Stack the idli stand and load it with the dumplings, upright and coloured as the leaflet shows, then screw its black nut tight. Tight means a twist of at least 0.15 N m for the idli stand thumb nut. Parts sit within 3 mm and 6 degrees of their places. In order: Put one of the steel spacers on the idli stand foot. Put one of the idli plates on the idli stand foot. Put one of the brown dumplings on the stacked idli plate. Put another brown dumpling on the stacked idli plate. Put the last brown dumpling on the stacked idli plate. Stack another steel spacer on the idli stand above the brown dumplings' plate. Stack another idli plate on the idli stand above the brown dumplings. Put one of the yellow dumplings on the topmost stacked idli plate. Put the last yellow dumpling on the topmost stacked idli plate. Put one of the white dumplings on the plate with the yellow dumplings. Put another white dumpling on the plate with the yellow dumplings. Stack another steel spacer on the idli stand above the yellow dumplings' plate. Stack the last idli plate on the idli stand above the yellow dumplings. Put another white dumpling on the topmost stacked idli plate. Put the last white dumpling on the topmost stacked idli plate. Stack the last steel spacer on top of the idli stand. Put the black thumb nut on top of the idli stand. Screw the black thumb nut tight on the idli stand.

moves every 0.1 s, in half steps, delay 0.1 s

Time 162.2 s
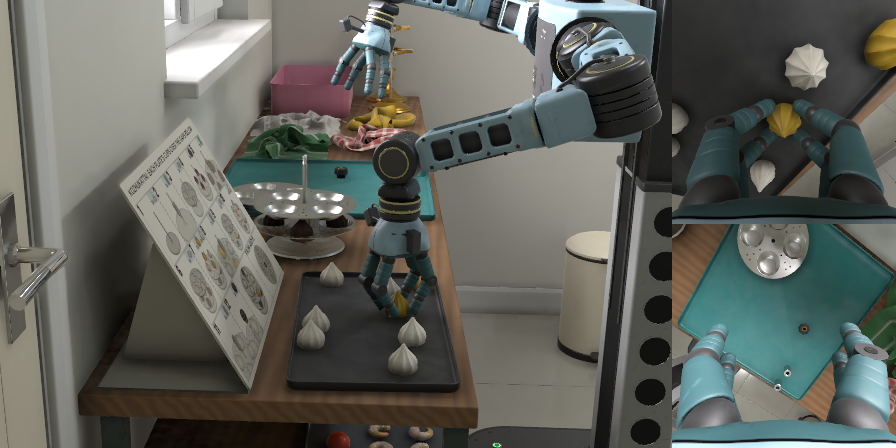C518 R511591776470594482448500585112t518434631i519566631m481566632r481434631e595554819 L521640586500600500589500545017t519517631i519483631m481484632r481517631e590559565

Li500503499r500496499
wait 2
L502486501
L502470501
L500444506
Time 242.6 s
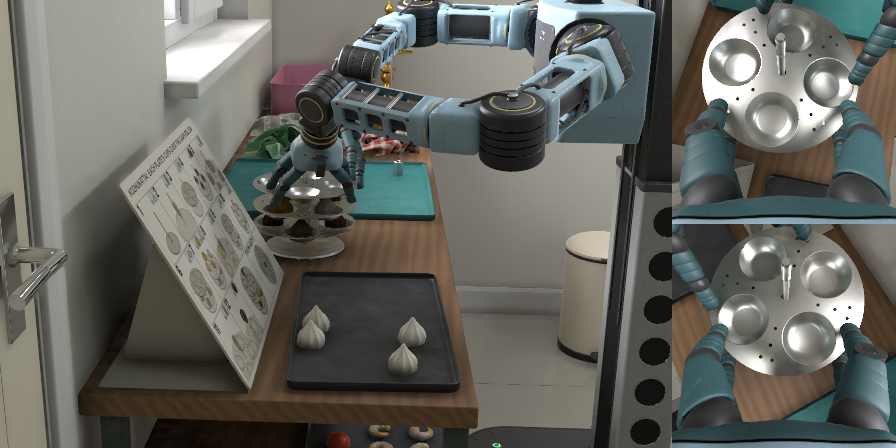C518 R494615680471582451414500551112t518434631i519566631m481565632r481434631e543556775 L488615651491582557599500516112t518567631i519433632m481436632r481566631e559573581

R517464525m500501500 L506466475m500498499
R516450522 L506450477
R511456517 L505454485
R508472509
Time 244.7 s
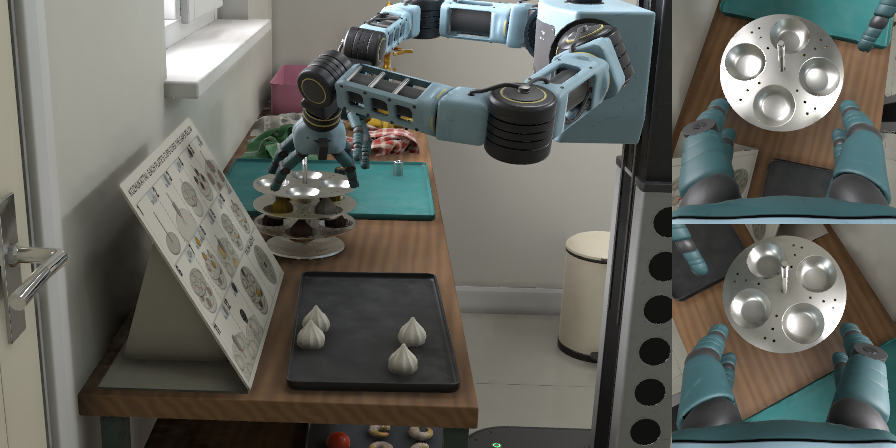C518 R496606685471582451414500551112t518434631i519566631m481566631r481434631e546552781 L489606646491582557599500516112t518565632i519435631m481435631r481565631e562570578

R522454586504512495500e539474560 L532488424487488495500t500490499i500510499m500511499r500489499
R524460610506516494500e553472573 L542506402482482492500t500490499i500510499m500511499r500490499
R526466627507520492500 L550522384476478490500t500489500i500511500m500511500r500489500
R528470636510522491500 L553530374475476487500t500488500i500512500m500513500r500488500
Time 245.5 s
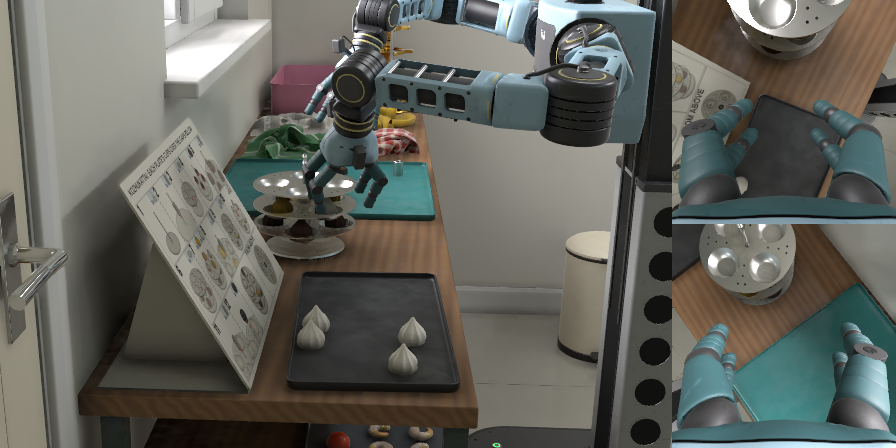C518 R502595717468586461423501564112t518434631i519566631m481566631r481434631e563547802 L502609616489591539594496535059t518536631i519461631m481463631r481538631e579562568

R528472642510522489500e584498552 L557534369472474488500t500495500i500511500m500505500r500490500
R528472641510522489500e582500545 L557534369472474488500t500496500i500505500m500505500r500495500
R528472641510522491500e580504538 L555536369472474488500m500502500
R528472641510522491500 L555536369473476487500t500495499i500506499m500508499r500494499
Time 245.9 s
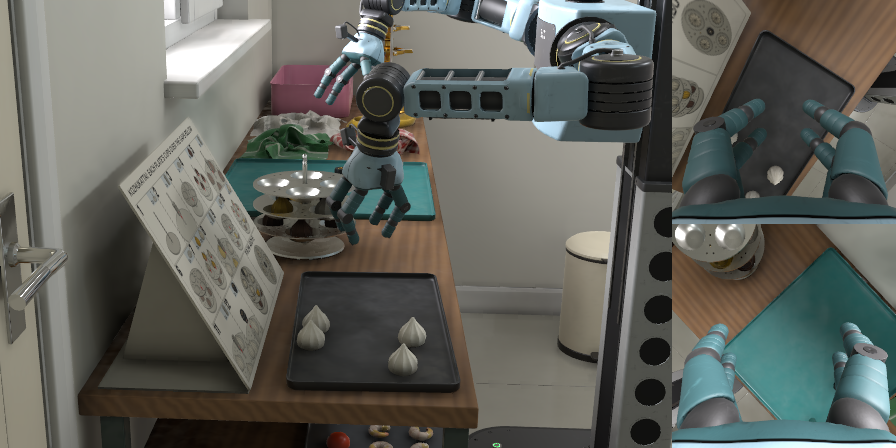C518 R505591736468589467430501572112t518434631i519566631m481566631r481434631e576547811 L509614598491596526589496546038t518527631i519472631m481472631r481528631e590556565

R526476640510522491500 L555538371473476487500t500499500i500501500m500501500r500499500
R525482637510522491500 L553542376473476487500i500501500m500501500r500499500
R524496627510520491500 L549552388476478490500
R521510611507518492500 L542558402478482490500
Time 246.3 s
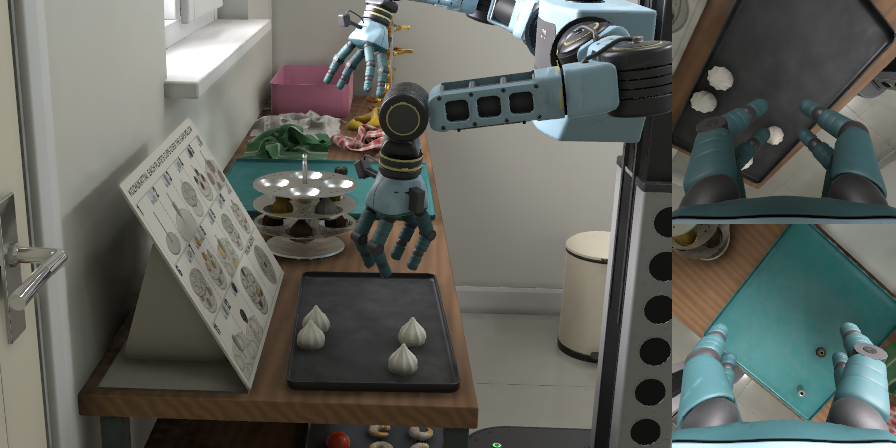C518 R509587758469592475439501579112t518434631i519566631m481566631r481434631e588549817 L518620578495599512581497558032t518524631i519476631m481476631r481524631e597552565

R517522580506512494500 L530556430483486494500
R512528551504508495500 L519548456
R506522525 L509532480
hold
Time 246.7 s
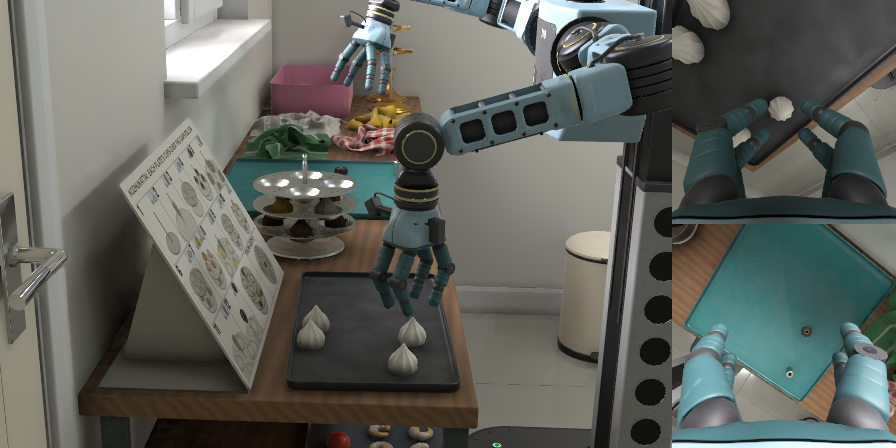C518 R512589775470594481446500584112t518434631i519566631m481566631r481434631e595552819 L524629563499600501575500566033t518525631i519475631m481475631r481525631e598552565

hold
hold
hold
hold
R502500501
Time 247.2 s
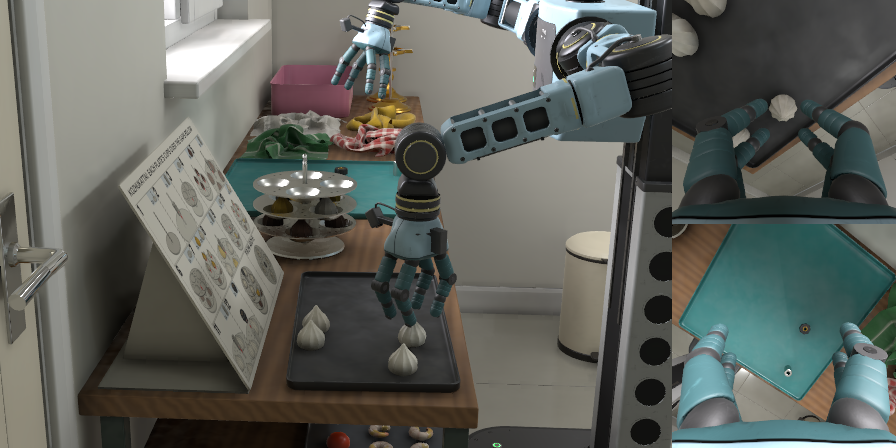C518 R512590776471594482447500585112t518434631i519566631m481566631r481434631e596552819 L525632562499600500575501567033t518525631i519475631m481475631r481525631e598552565

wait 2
L503506499
L503514499
L503528499501500498500
L503538499
L503540499
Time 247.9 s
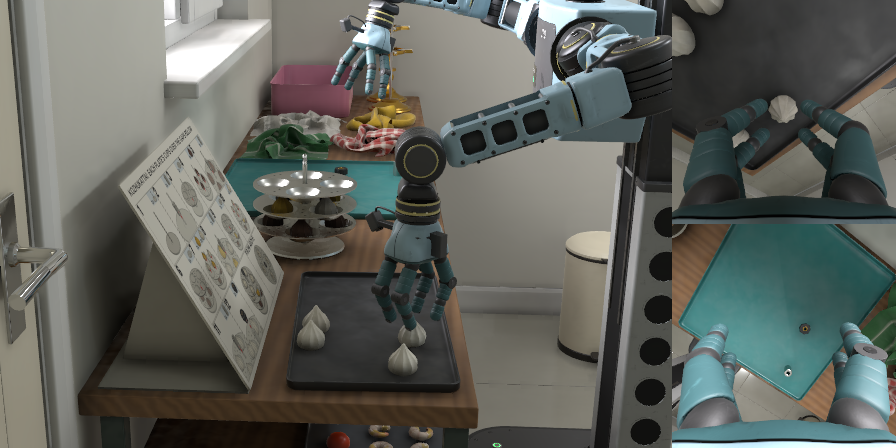C518 R512591776471594482447500585112t518434631i519566631m481566631r481434631e596552819 L525633561500600500575500567033t518525631i519475631m481475631r481525631e597552565

L503532499
L502520501
hold
hold
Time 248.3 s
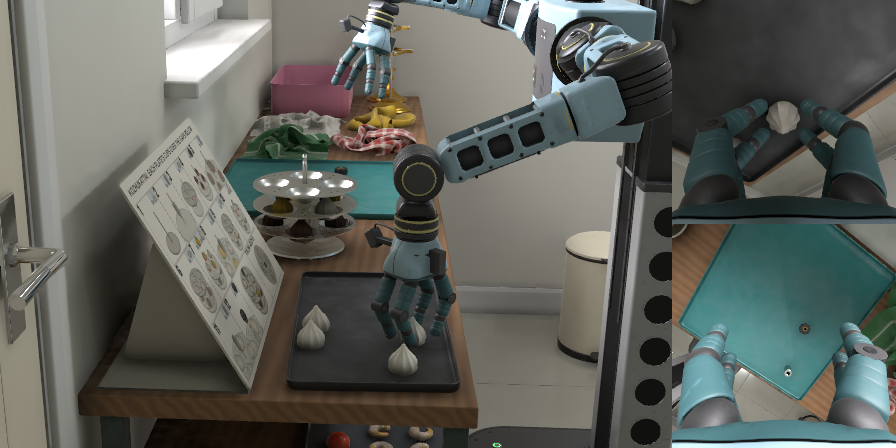C518 R512591776471594482447500585112t518434631i519566631m481566631r481434631e596552819 L525639561501600500575500567033t518525631i519475631m481475631r481525631e595554565

Lt500494500i500506500m500506500r500494500
Lt500488500i500512500m500512500r500488500
Lt500488500i500512500r500488500
Lt500497500i500504500m500503500r500496500
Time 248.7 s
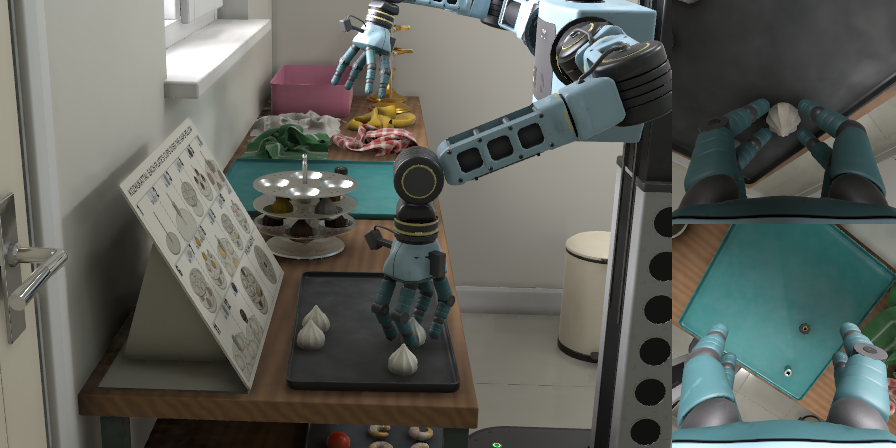C518 R512591776471594482447500585112t518434631i519566631m481566631r481434631e596552819 L525640561500600500575500567029t518522631i519477631m481478631r481523631e595554565

Lt500498498i500505498m500505498r500496498
Lt500496498i500507497m500507497r500494497
Lt500497498i500504498m500504498r500497498
Lt500498499
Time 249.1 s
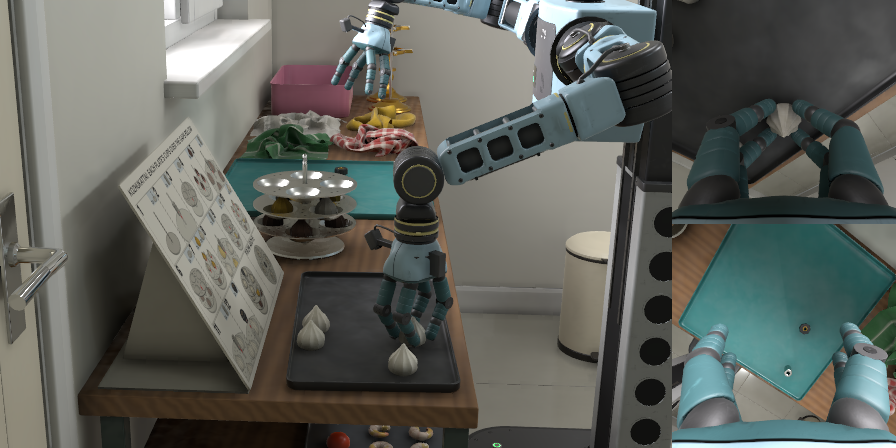C518 R512591776471594482447500585112t518434631i519566631m481566631r481434631e596552819 L525640561500600500575500567016t518516631i519484631m481484631r481516631e595554565

hold
hold
L501488504
L500474513
L493458538
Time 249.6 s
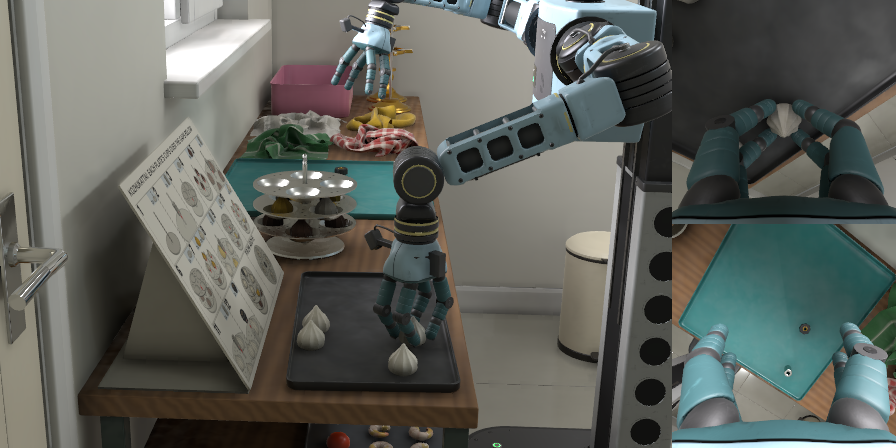C518 R512591776471594482447500585112t518434631i519566631m481566631r481434631e596552819 L525639561500600500575500567016t518516630i519484631m481484630r481516630e595554565

L486446565
L480442597500498500500
L475444616500496500500t500497499m500504499r500496499
L473450630500496500500i500505498m500505498
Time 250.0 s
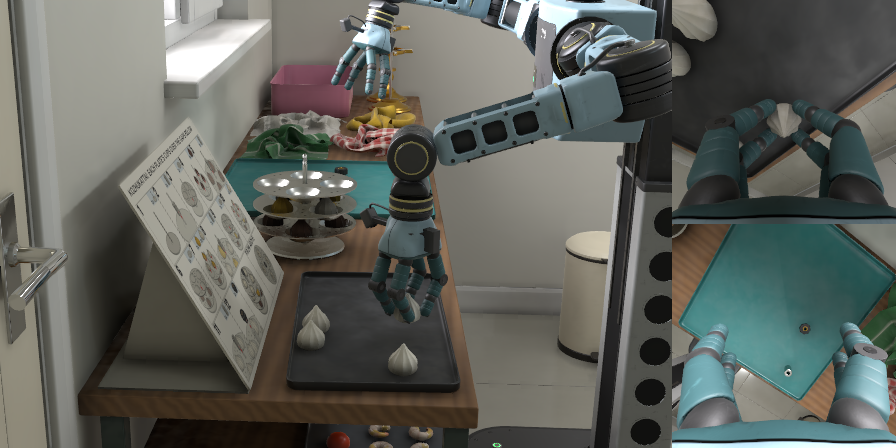C518 R512591776471594482447500585112t518434631i519566631m481566631r481434631e596552819 L523632569500600500574500567016t518516630i519484631m481484630r481516630e595553565

L471454636500496500500t500496499i500506498m500506498r500495498
L472458638500496500500
L472458638502496501500i500505498
L471458640502496501500t500497499i500504498m500504499r500496499e420542524
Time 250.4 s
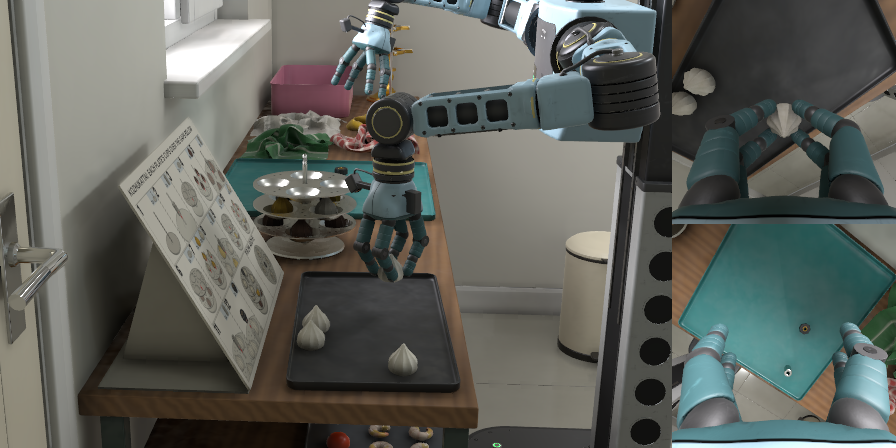C518 R512591776471594482447500585112t518434631i519566631m481566631r481434631e596552819 L518625590500600499573500568015t519516630i519484630m481484630r481516630e589557565

L471458640502496501500t500498499i500504499r500497499e414536530
L469458640500496500500i500503499m500503499e404536539
L471458640500496500500
L471458640500496500500t500498500r500498500
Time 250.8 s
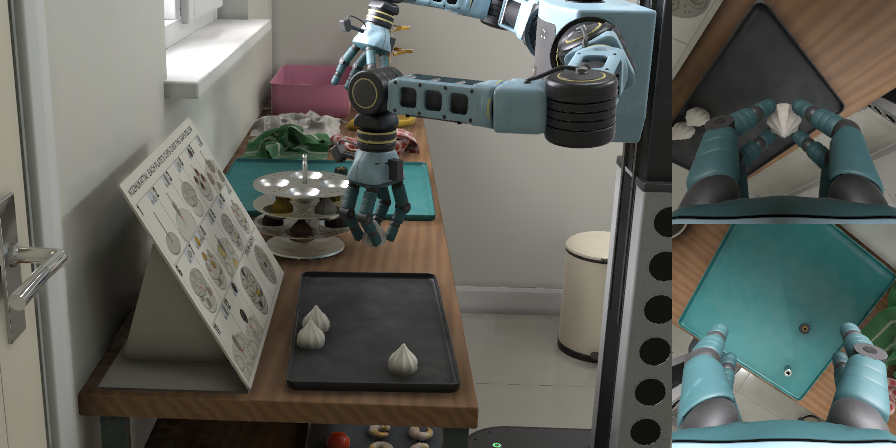C518 R512591776471594482447500585112t518434631i519566631m481566631r481434631e596552819 L513620608500600500571500570015t519516630i519484630m481484630r481516630e577564569

L471458640
L472458638502496501500
L472458638
L472460638501496503500
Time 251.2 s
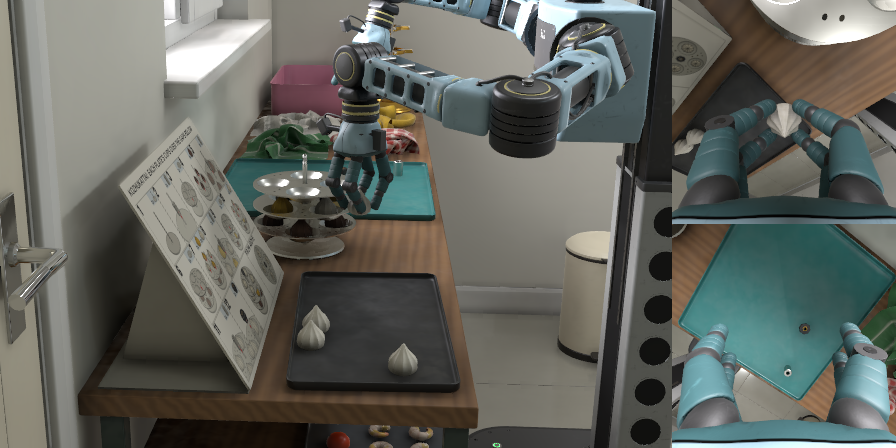C518 R512591776471594482447500585112t518434631i519566631m481566631r481434631e596552819 L507613633500600500570500572016t519516631i519484630m481484630r481516631e560568579

L473462636499496502500e411488599
L473468630499496502500r500496499e422480598
L476478619t500497498i500505498m500504498r500495498e434480596
L482492591t500496498m500505498r500494498
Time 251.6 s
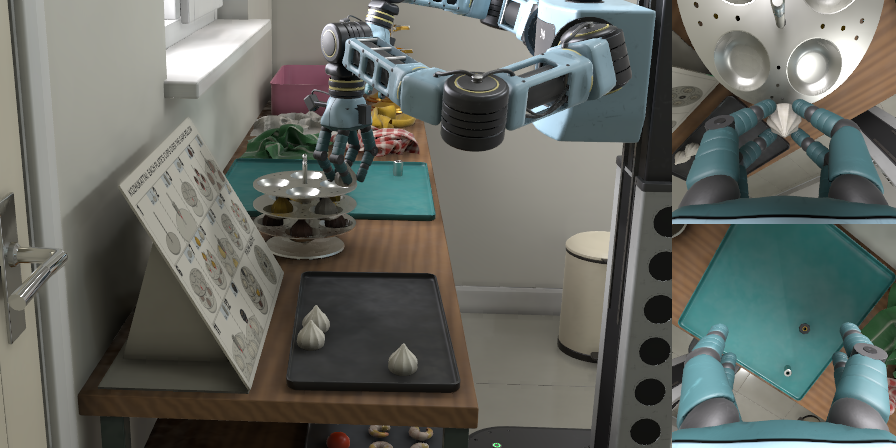C518 R512591776471594482447500585112t518434631i519566631m481566631r481434631e596552819 L503607651500600500568500573016t519516631i519484630m481484630r481516631e546568593

L490504560502498501500
L496506530
Lt499498500i501504499m501504499r501497499
L501502503i501503499m501503499r501498499
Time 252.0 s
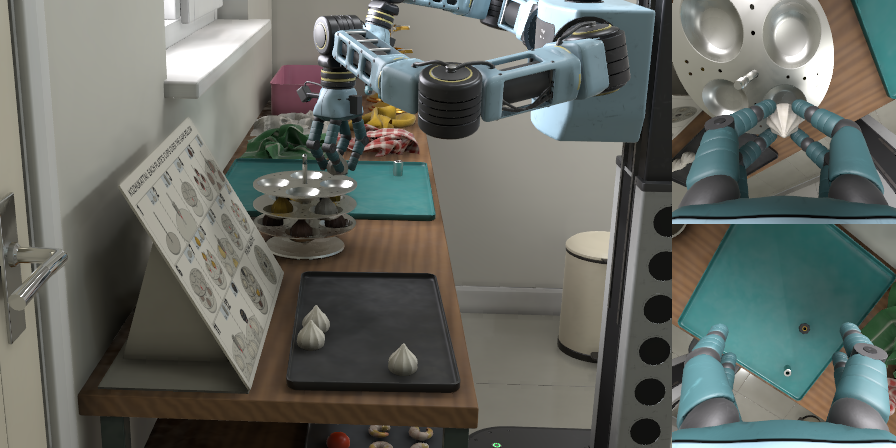C518 R512591776471594482447500585112t518434631i519566631m481566631r481434631e596552819 L499606666500600499567500574015t519515630i519484630m481484630r481515630e540567603

Li501503499r501498499
Li501503499m501503499r501498499
Lt500498499i501503499r501497499
hold
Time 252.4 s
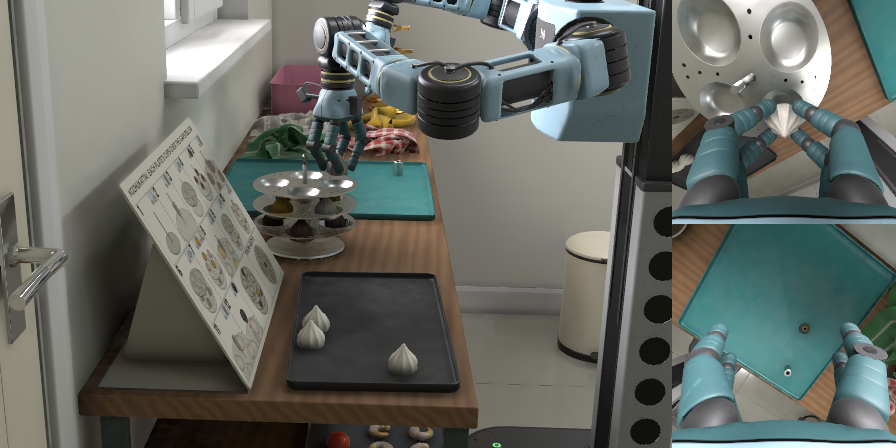C518 R512591776471594482447500585112t518434631i519566631m481566631r481434631e596552819 L499607667500600500567500574016t518516631i519484630m481484630r481516630e540567603

hold
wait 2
L502500494
L500500494
hold
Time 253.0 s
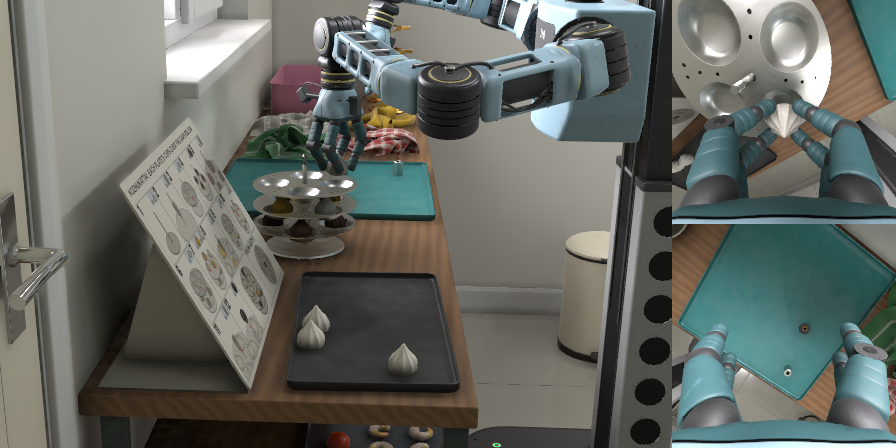C518 R512591776471594482447500585112t518434631i519566631m481566631r481434631e596552819 L499607666500600500567500574016t518516630i519484630m481484630r481516630e540567603

hold
hold
hold
L503510499
L503520497
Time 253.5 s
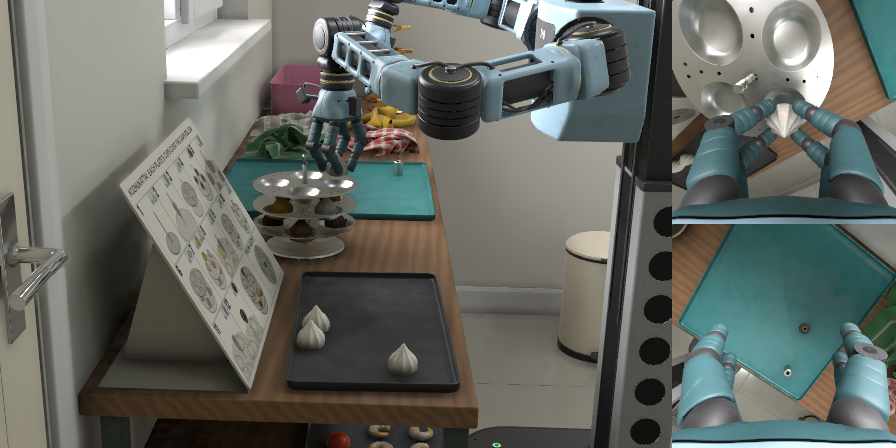C518 R512591776471594482447500585112t518434631i519566631m481566631r481434631e596552819 L499607666500600500567500574016t518516630i519484630m481484630r481516630e540567603

L503530497
L503532497499500502500i501502500m501502500r501498500
L503524497t500499500i500501500m500501500r500499500
L503514499t500501500i500499500m500499500r500501500
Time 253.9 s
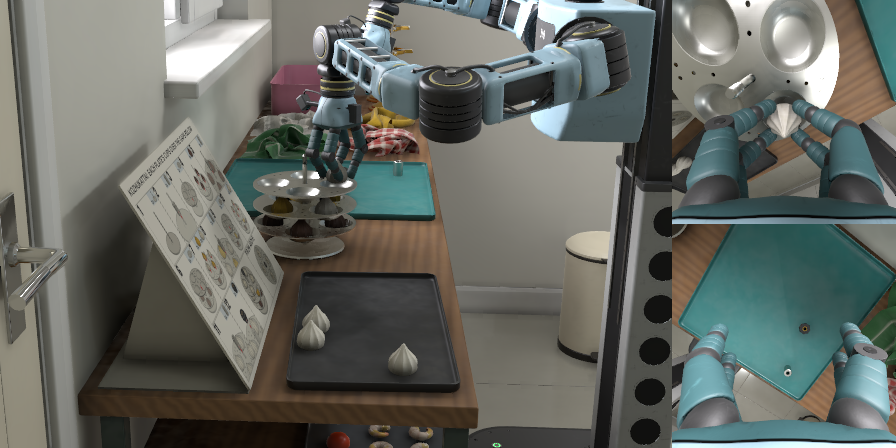C518 R512591776471594482447500585112t518434631i519566631m481566631r481434631e596552819 L499611666500600500567500574016t518516630i519484630m481484630r481516630e540569603

hold
hold
Lt500502500i500498500m500498500r500502500
Lt500502500r500502500
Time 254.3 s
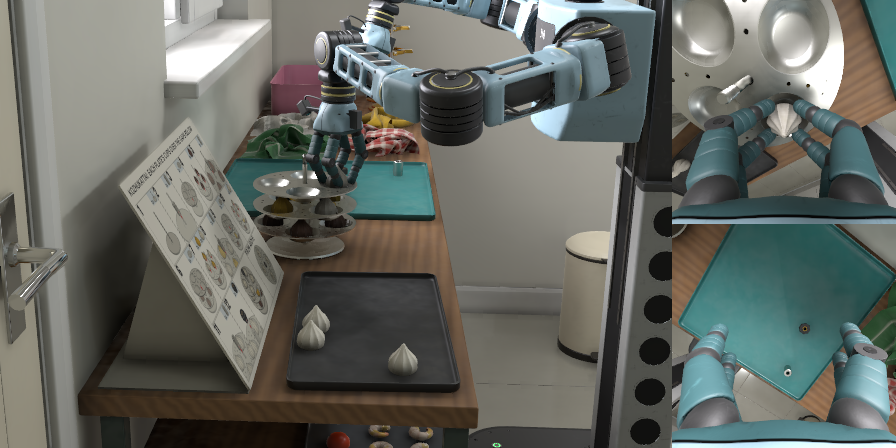C518 R512591776471594482447500585112t518434631i519566631m481566631r481434631e596552819 L499612666500600500567501574018t519517630i519483630m481483630r481517631e541570602

Lt500503500i500498500m500498500r500503500
Lt500502500r500501500
Li500498500m500499500r500502500
L501496498m500498500
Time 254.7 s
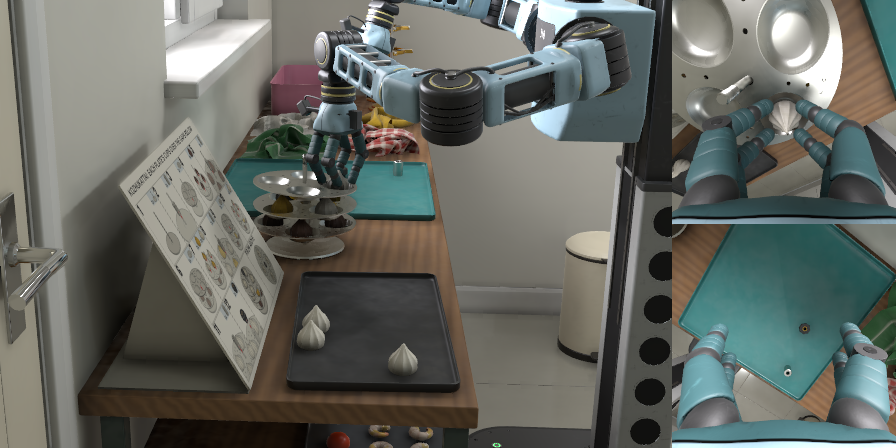C518 R512591776471594482447500585112t518434631i519566631m481566631r481434631e596552819 L499612666499600500567501574022t519520630i519481631m481481630r481519631e541570602

hold
hold
hold
Lt500501501m500499501
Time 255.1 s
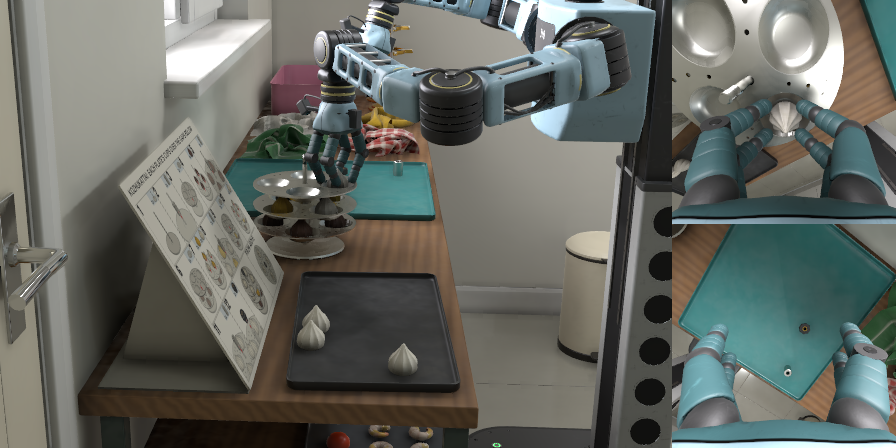C518 R512591776471594482447500585112t518434631i519566631m481566631r481434631e596552819 L499612666499600500567501574025t519521631i519480631m481479631r481521631e541569603

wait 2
L503488497
L502474494i500499501
L501454484500496500500
L499442466500492500500t500501500r500501501e505468480
L497446435500486500500i500499500e515466461
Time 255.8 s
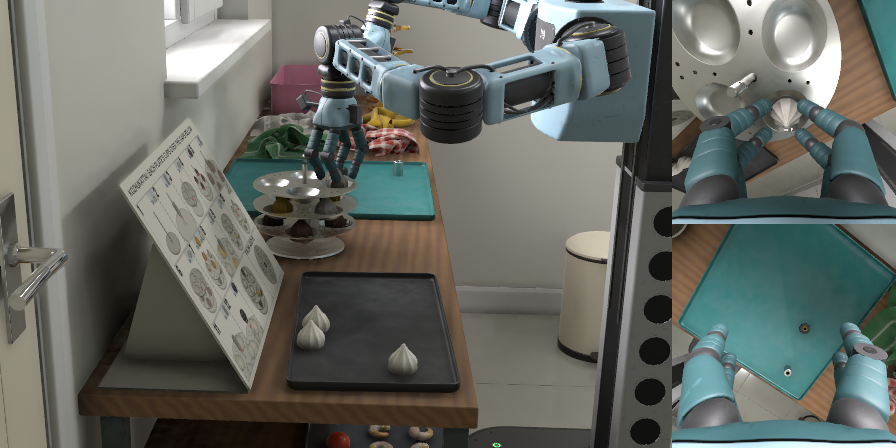C518 R512591776471594482447500585112t518434631i519566631m481566631r481434631e596552819 L499610665499600500567501574026t519521631i519479631m481478631r481521631e541568602

L492460404500480500500
L490486380501476498500r500501500
L490508368501474498500
L489526363500472500500
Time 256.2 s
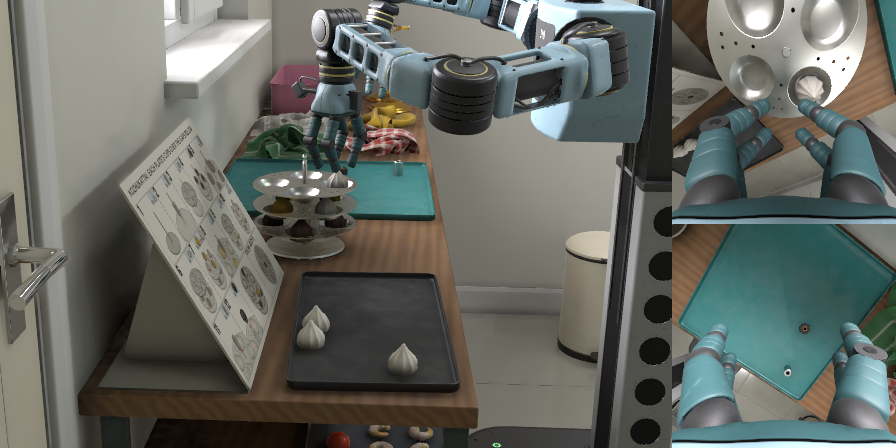C518 R512591776471594481447500585112t518434631i519566631m481566631r481434631e596552819 L498602653499600500560501580028t519522631i519478631m481478631r481522632e545564594

L490532361500472500500
L490536361500472500500
L488536361500472500500
L488538361498472499500
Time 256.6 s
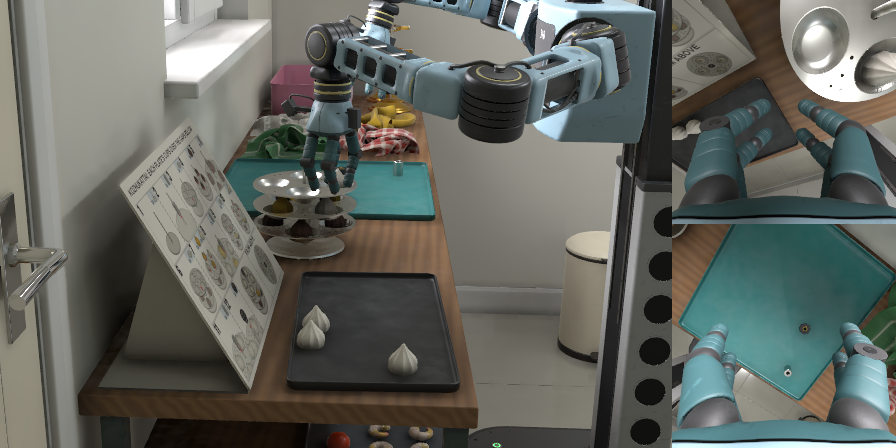C518 R512591776471594481447500585112t518434631i519566631m481566631r481434631e596552819 L496607632500600501548500588028t519522631i519478631m481478631r481522631e554565583

L488538363498472499500
L489538363498472499500
L490538361499470502500
L490538361499470502500
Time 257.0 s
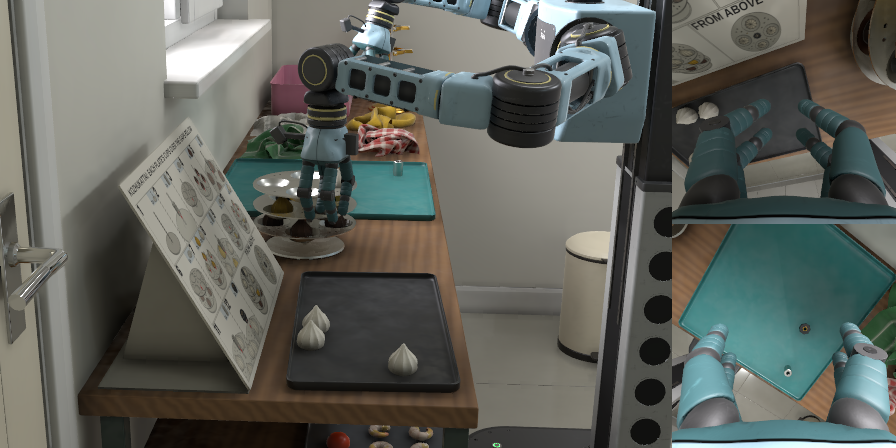C518 R512591776471594482447500585112t518434631i519566631m481566631r481434631e596552819 L494613611500600501534499594028t519522631i519478631m481478631r481522631e563565577

L490538361499472502500
L491542366498472499500
L491546372498474499500
L491554385497476501500
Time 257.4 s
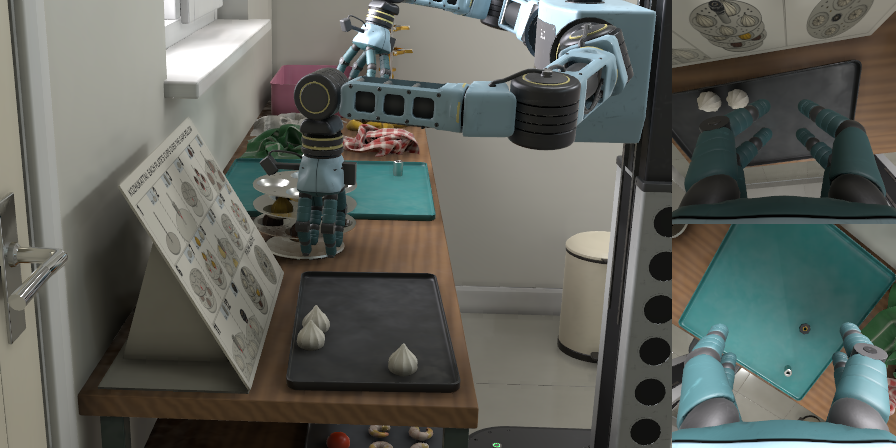C518 R512591776471594482447500585112t518434631i519566631m481566631r481434631e596552819 L493619590500600501519499598028t519522631i519478631m481478631r481522631e568565573

L494560401497480501500
L496556431497486501500
L499546460
L499530483499496502500
